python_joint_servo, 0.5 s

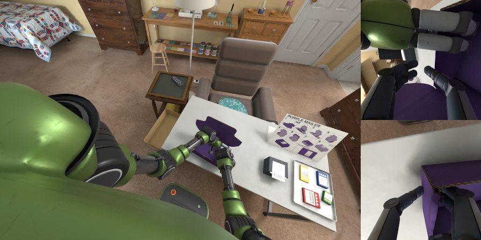R joints -23 -1 79 -34 -85 -54, 455 -128 751, 21 12 -97, 6 99 13, 10, tips 0 -1 142, 12 27 146, -12 26 146. L joints -24 13 65 18 -63 -79, 509 -126 830, 0 -88 -48, 20 47 -86, 12, tips 0 15 145, 12 -14 147, -12 -14 146. Torso joints 720. Base. Camera 96 29 1713, 48 24 -84, 44 -90 0
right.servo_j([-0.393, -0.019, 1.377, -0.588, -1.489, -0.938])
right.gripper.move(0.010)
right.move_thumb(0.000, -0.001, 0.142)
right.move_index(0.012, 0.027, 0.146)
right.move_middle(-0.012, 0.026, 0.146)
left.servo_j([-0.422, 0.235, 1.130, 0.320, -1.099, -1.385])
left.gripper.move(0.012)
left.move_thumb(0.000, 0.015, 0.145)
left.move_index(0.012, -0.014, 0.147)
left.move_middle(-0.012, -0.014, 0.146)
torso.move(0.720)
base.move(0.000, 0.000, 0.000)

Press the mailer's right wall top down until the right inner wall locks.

right.servo_j([-0.392, -0.020, 1.378, -0.587, -1.486, -0.938])
right.gripper.move(0.000)
right.move_thumb(0.000, 0.011, 0.137)
right.move_index(0.012, 0.011, 0.141)
right.move_middle(-0.012, 0.010, 0.141)
left.servo_j([-0.445, 0.244, 1.111, 0.314, -1.081, -1.361])
left.move_thumb(0.000, 0.016, 0.146)
left.move_index(0.012, -0.014, 0.146)
